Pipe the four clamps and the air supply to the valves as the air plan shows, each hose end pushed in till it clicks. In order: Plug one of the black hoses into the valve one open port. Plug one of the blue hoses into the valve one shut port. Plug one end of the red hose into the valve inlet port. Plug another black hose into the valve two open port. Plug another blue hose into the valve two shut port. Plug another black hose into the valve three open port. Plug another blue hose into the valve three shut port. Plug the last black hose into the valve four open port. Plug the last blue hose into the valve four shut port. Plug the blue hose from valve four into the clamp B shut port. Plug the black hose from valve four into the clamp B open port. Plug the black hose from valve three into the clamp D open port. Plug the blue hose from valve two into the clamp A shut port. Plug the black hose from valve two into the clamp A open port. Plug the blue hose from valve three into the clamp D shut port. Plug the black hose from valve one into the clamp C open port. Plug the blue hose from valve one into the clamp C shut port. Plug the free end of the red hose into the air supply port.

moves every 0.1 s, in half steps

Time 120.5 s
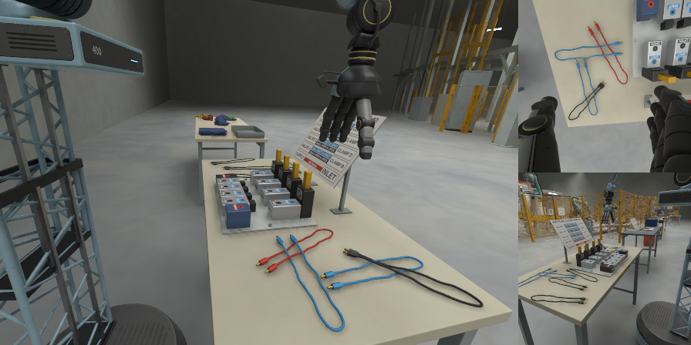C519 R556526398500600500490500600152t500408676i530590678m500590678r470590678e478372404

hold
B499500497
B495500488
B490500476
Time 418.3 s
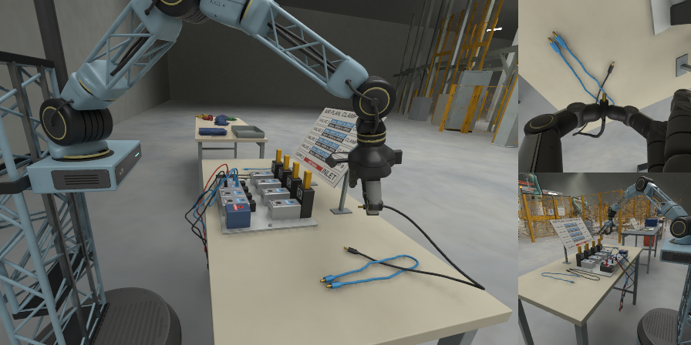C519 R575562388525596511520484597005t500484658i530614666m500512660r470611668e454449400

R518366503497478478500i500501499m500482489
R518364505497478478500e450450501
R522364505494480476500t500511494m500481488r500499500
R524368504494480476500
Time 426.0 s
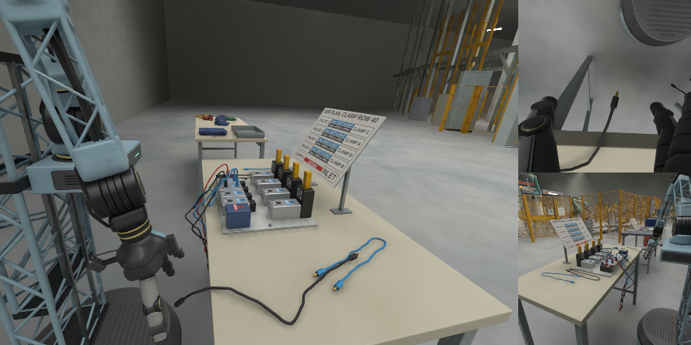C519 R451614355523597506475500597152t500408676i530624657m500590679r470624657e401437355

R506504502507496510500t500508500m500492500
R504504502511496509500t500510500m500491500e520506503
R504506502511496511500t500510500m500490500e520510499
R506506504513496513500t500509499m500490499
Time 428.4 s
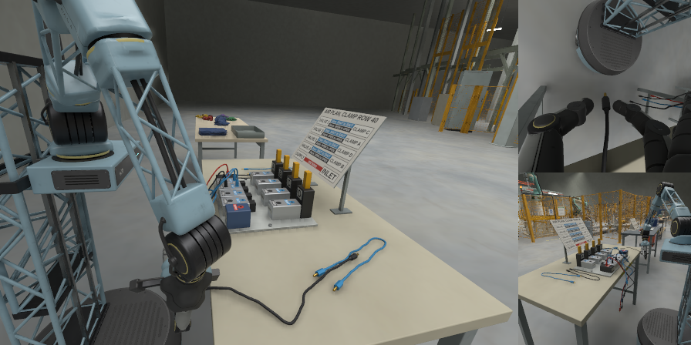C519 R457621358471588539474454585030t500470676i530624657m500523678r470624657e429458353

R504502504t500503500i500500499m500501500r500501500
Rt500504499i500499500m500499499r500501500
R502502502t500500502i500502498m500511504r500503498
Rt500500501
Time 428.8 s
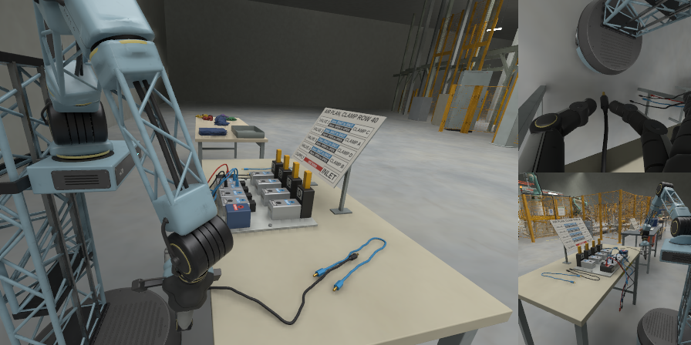C519 R458622359471588539474454585020t500474675i530623658m500517676r470625657e430458353

hold
hold
hold
hold
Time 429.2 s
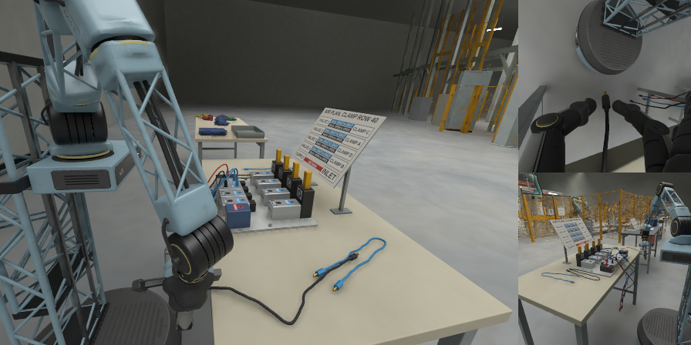C519 R458622359472588539474454585026t500474676i530625657m500523678r470625657e430458353

hold
R500504506
R501508510
R501506508
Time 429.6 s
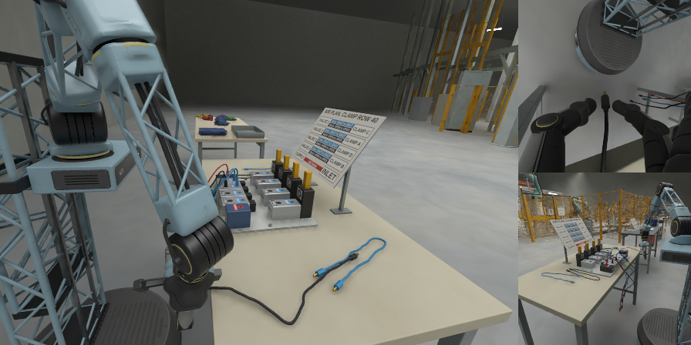C519 R458622360471588539474454585026t500474676i530625657m500523678r470625657e430459353

hold
hold
Rt500502500m500498500
Rt500505500m500495500
Rm500495500
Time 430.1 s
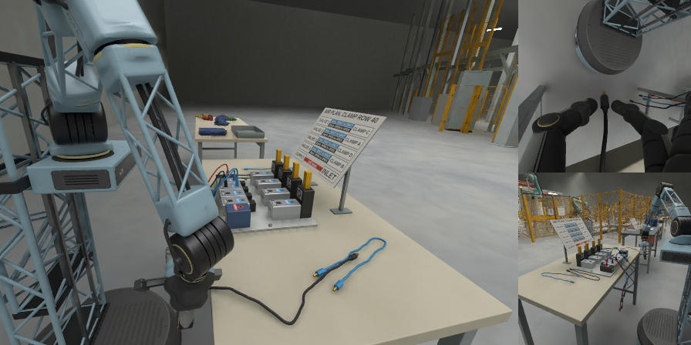C519 R458623360472588539474454585020t500477676i530625657m500520678r470625657e430459353

Rt500505500m500495500
Rt500505500m500495500
Rt500505500m500495500
Rt500505500m500494500
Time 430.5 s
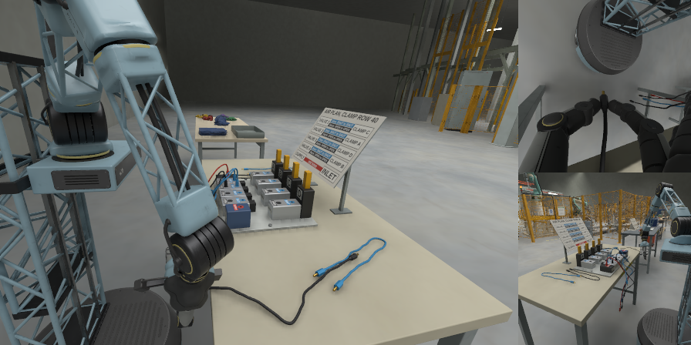C519 R458623360472588539474454585011t500482676i530625657m500516679r470625657e430459353

Rt500505498i500499501m500491496r500499500
Rt500517492i500494505m500473486r500496503
Rt500528485i500493506m500458473r500493506
Rt500531482i500492506m500455469r500492506
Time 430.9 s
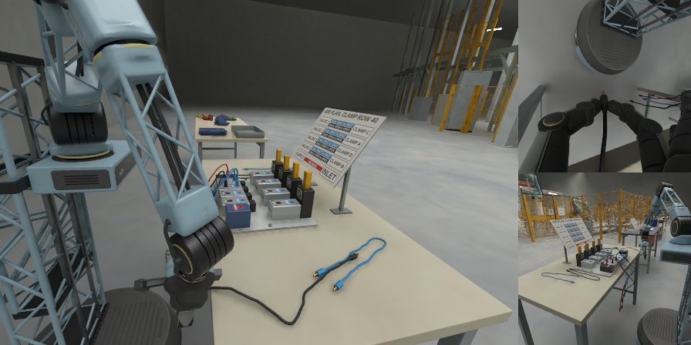C519 R458623360472588539474454585006t500484675i530619661m500513677r470620661e430459353

Rt500531483i500492506m500454470r500492506
Ri500492506r500492506
Ri500492505r500492505
Ri500492505r500492505
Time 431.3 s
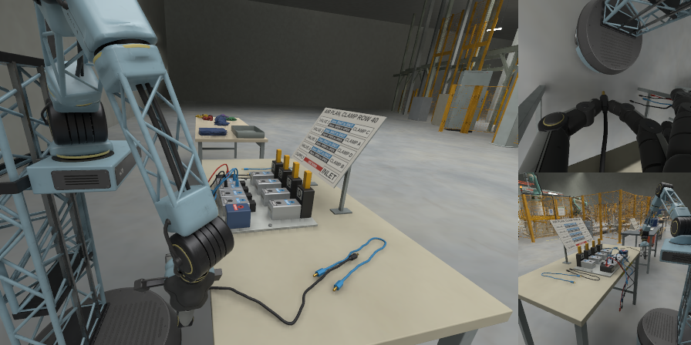C519 R458623360472588539474454585006t500484675i530609669m500513677r470609668e430459353

Ri500492505r500492505
Ri500492505r500492505
Rt500530484i500492504r500492504
Ri500493503r500493504
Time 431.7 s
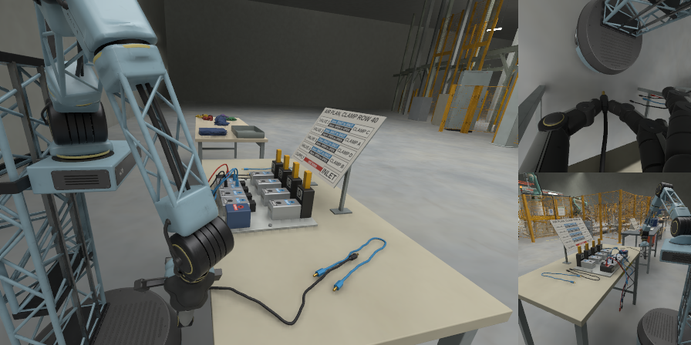C519 R458623360472588539474454585006t500484675i530601674m500513677r470601673e430459353

Ri500494503r500494503
hold
R500498502
R498492500
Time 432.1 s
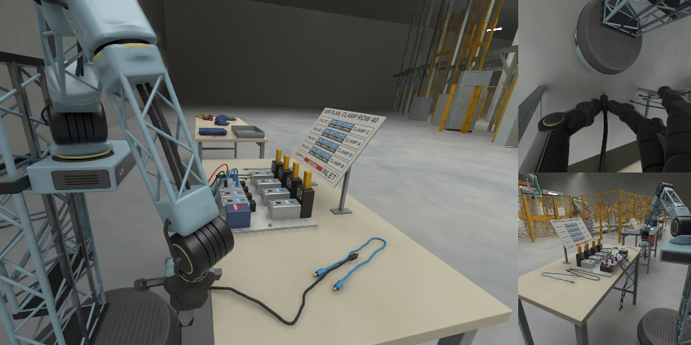C519 R458623361472588539474454585006t500484675i530595676m500513677r470595676e430459353

R496484500
R494470498
R494452498498500498500
R496428500496500496500
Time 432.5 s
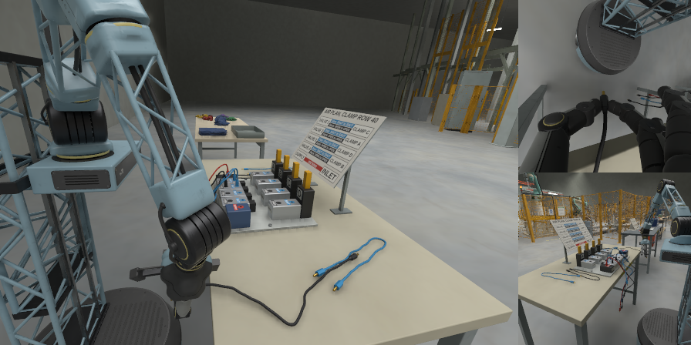C519 R457615360473589538473455585006t500484675i530595677m500513677r470595676e427453355

R498406504492500495500
R508392505490500493500
R516384507487500491500
R527378508487500491500
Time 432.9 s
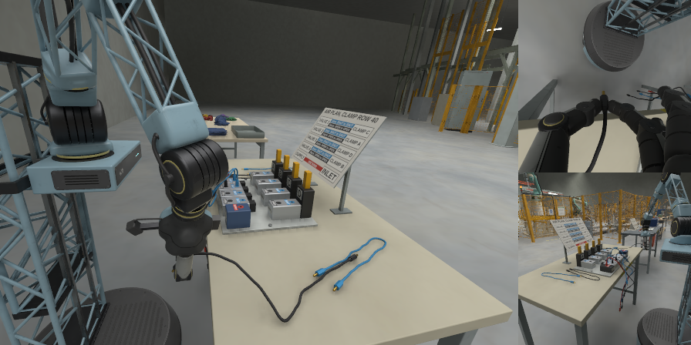C519 R459591361479593529471465589006t500484675i530595677m500513677r470595676e416435368

R535374512487500491500
R543376513485500491500
R551378515485500489500
R553376517485498489500
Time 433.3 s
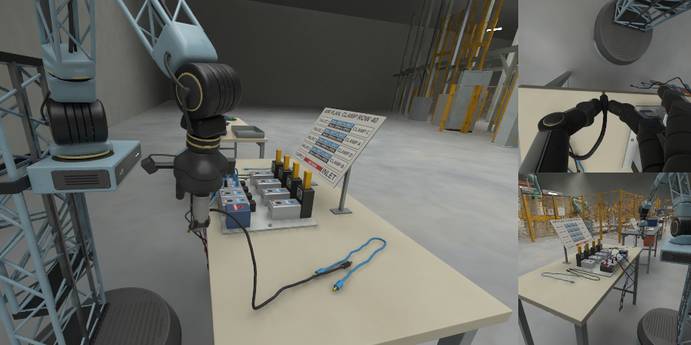C519 R468567363485597520469476592006t500484675i530595677m500513677r470595676e404420387

R553376517485500489500
R555378516485500489500
R555380516485500491500
R549382515485506491500
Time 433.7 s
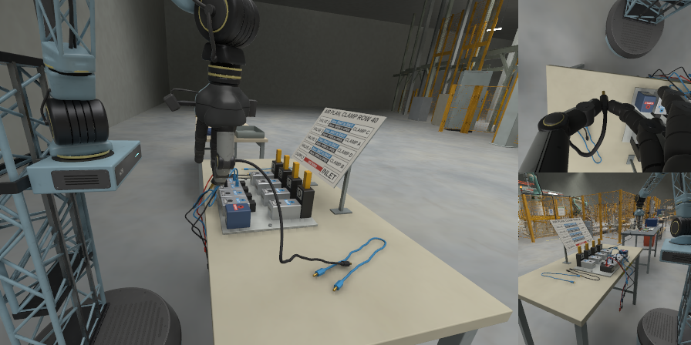C519 R479541367493599509467490594006t500484675i530595677m500513677r470595676e395411403

R537386516484516493500
R519394517484532497500
R505404518484546499500
R487416517484558499500
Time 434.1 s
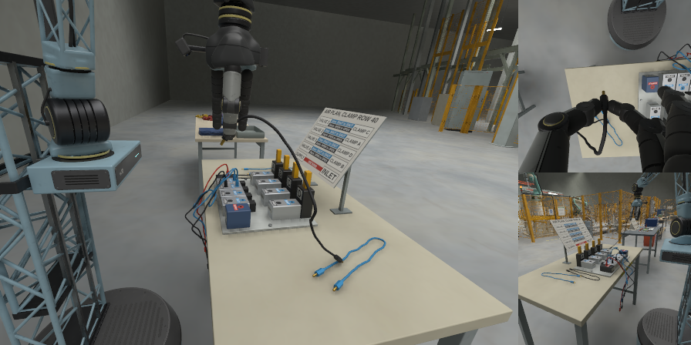C519 R485518370497600497489502599006t500484675i530595677m500513677r470595676e387407414

R473428516484568501500
R465436518484574501500
R465446518482574499500
R461454523482574497500
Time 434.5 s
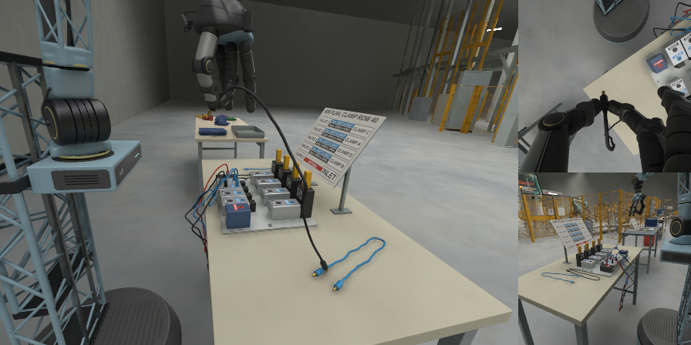C519 R477502374493599486547516587006t500484675i530595677m500513677r470595676e378405423

R462462529482572497500
R464472532482570495500
R466480538482566493500
R463488544482566493500
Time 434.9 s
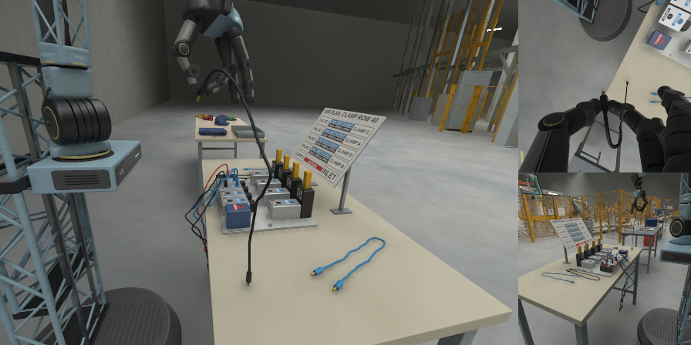C519 R468496382488597477584522550006t500484675i530595677m500513677r470595676e370404430

R463494548481564491500
R467498550481564489500
R465502552479564487500e472500530
R465504554479564487500e476500530
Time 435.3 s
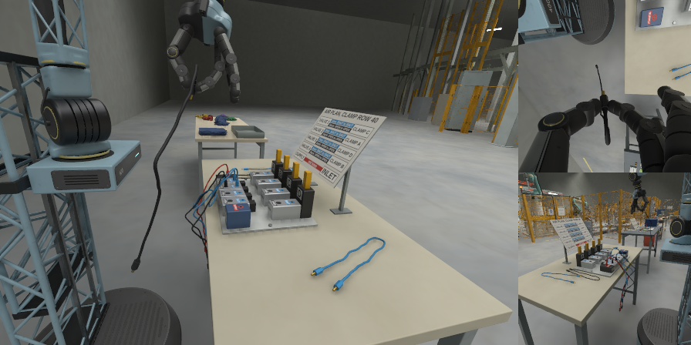C519 R461496393484594469599517501006t500484675i530595677m500513677r470595676e363404436

R466504556479562487500
R466506558479558485500
R466508560479556483500
R466512568481550485500
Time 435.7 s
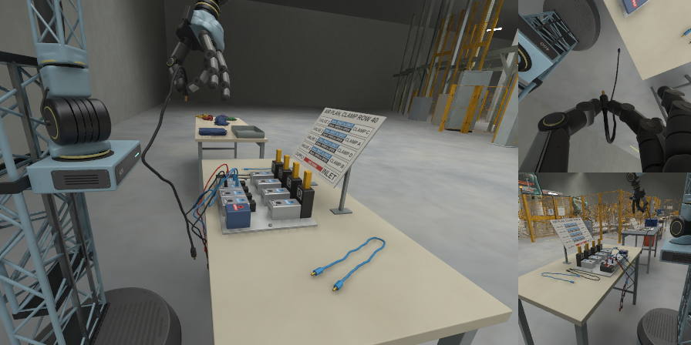C519 R453498406480590462591502458006t500484675i530595677m500513677r470595676e357404442

R471514572483542487500e482502499
R471522582487534491500
R468530602490528493500
R469538616494518494500
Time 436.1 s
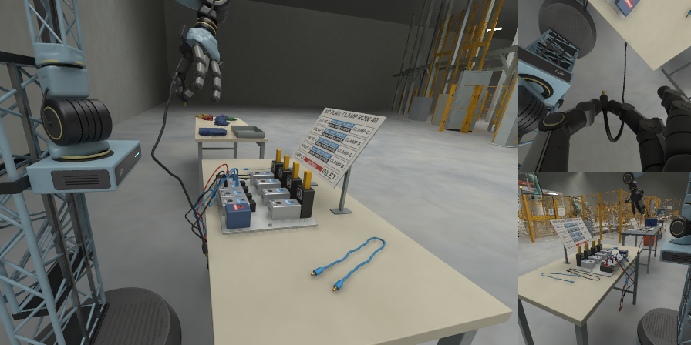C519 R447502422478588459579492439006t500484675i530595677m500513677r470595676e354405442

R472542622
R477550616
R483558607502500502500
R490572591
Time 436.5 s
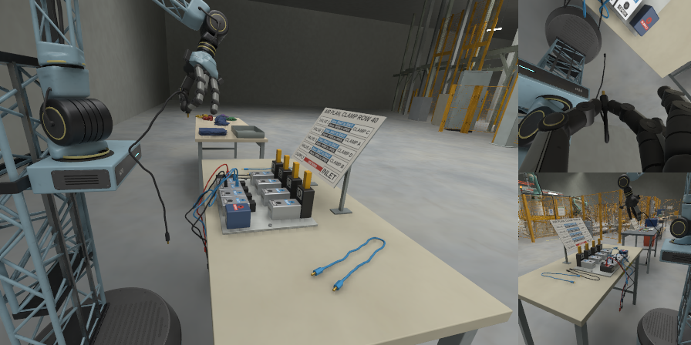C519 R442515449477587457577489437006t500484675i530595677m500513677r470595676e359404440

R499584572
R509594552
R518596531
R525594518
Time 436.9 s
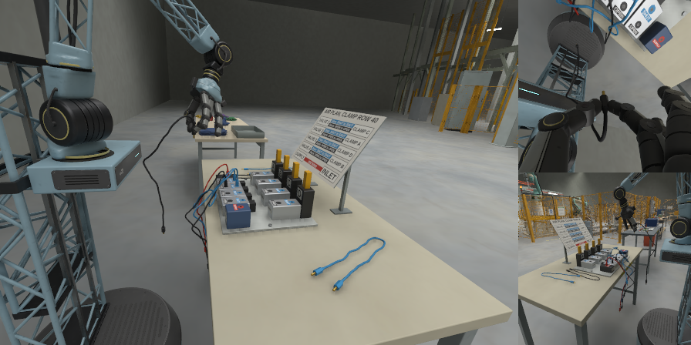C519 R444534459477587457577490437006t500484675i530595677m500513677r470595676e381405435

R537586514e618524470
R545578513e616532472
R553574513e613538481
R563570516e612544489
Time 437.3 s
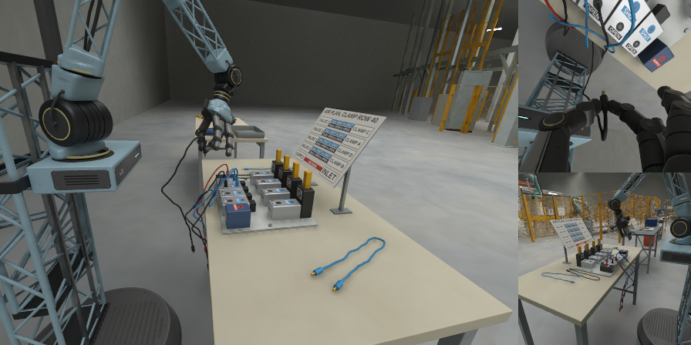C519 R454551462476588458577491437006t500484675i530595677m500513677r470595676e407412429

R571566519e610548495
R573566519e602552499
R569564518e592554504
R555562514e575548507
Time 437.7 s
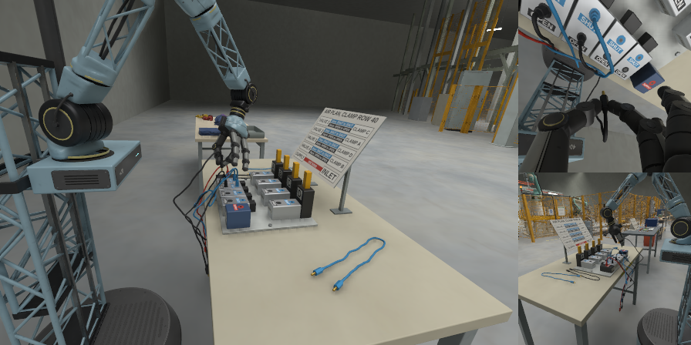C519 R469565466476588458577491437006t500484675i530595677m500513677r470595676e430424429

R539560510e559540508
R520556503e545532507
R508550499e532526506
R502544500e524520504
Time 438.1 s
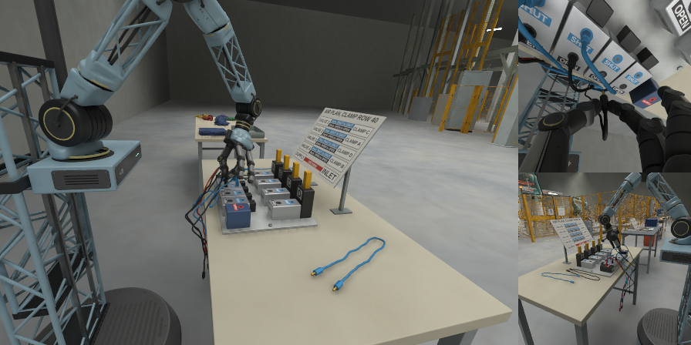C519 R472576467476588458577491437006t500484675i530595677m500513677r470595676e442432431

R500536500e520516505
R500524500e514510503
R500516500e508508501
R500508498e504504500
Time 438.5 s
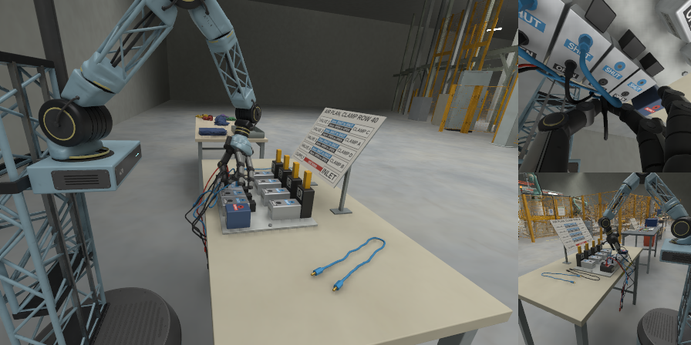C519 R472582467477588458577491437006t500484675i530595677m500513677r470595676e445435432

hold
hold
R500500500
hold
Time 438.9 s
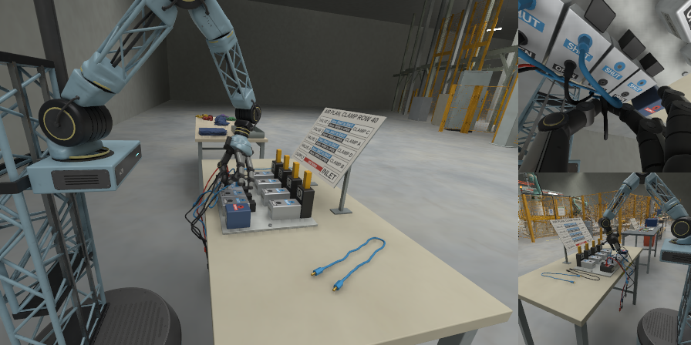C519 R473582467477588458577491437006t500484675i530595677m500513677r470595676e445435432

hold
hold
hold
hold
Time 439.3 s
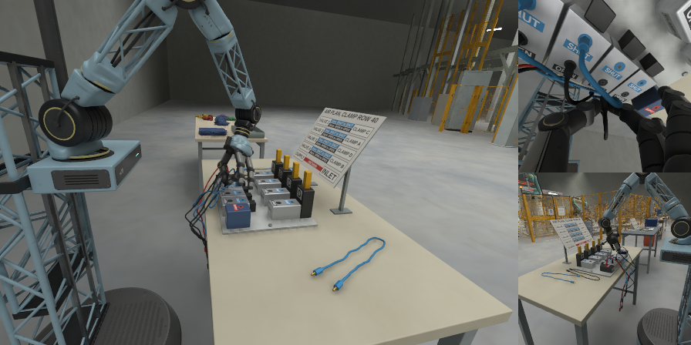C519 R473582467477588459577490437006t500484675i530595677m500513677r470595676e445435432

hold
hold
hold
hold
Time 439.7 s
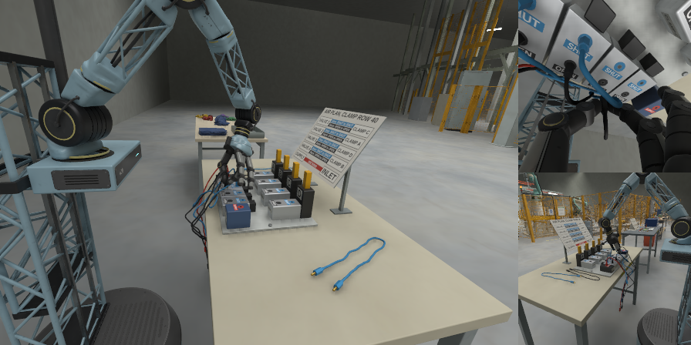C519 R473582467477588459577490437006t500484675i530595677m500513677r470595676e445435432

hold
hold
hold
hold
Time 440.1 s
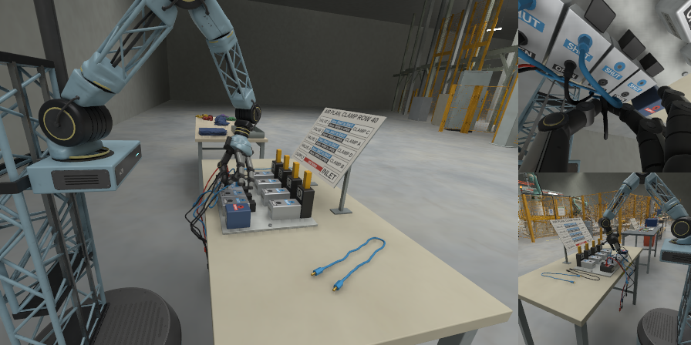C519 R473582467477588459577490437006t500484675i530595677m500513677r470595676e445435432

hold
hold
hold
hold
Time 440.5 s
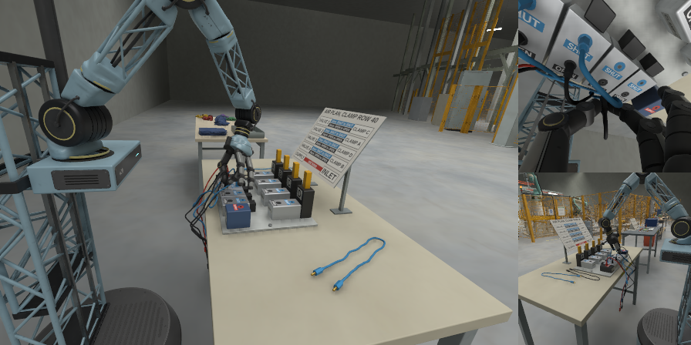C519 R473582467477588459577490437006t500484675i530595677m500513677r470595676e445435432

hold
hold
hold
hold
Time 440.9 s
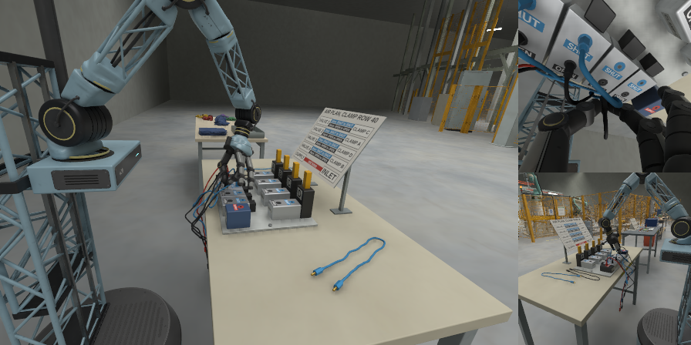C519 R473582467477588459577490437006t500484675i530595677m500513677r470595676e445435432

hold
hold
hold
hold
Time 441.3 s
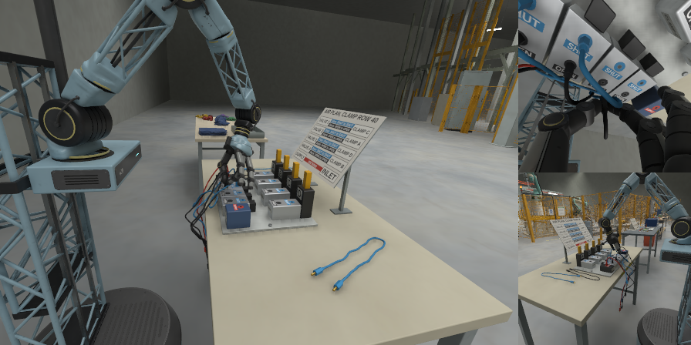C519 R473582467477588459577490437006t500484675i530595677m500513677r470595676e445435432

hold
hold
hold
hold
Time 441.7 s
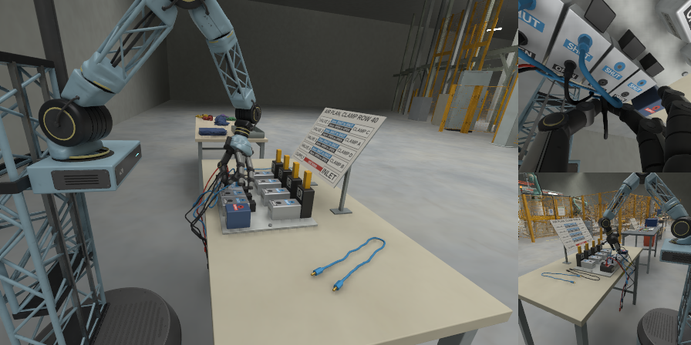C519 R473582467477588459577490437006t500484675i530595677m500513677r470595676e445435432

hold
hold
hold
hold
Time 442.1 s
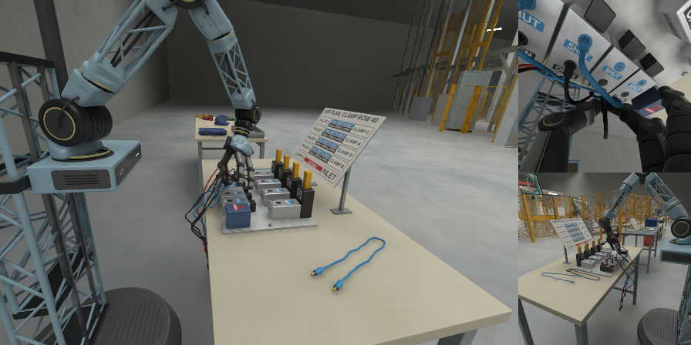C519 R473582467477588459577490437006t500484675i530595677m500513677r470595676e445435432

hold
hold
hold
hold
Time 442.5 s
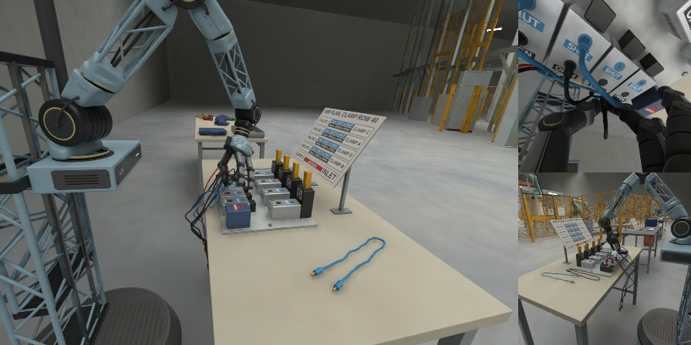C519 R473582467477588459577490437006t500484675i530595677m500513677r470595676e445435432

hold
hold
hold
hold
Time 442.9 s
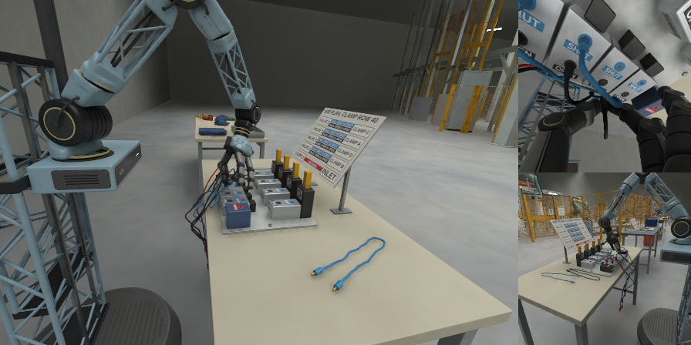C519 R473582467477588459577490437006t500484675i530595677m500513677r470595676e445435432

hold
hold
hold
hold
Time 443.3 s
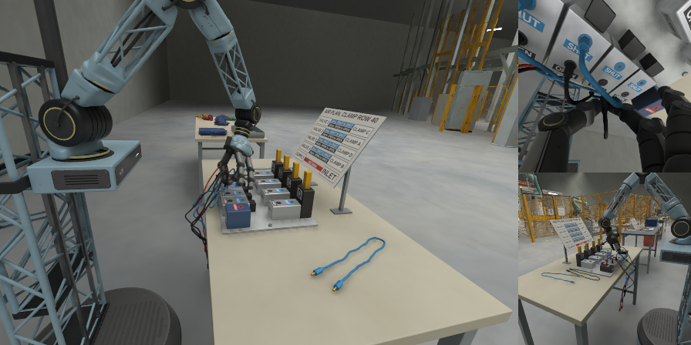C519 R473582467477588459577490437006t500484675i530595677m500513677r470595676e445435432

hold
hold
R500472500496498496500
R498444502491494491500
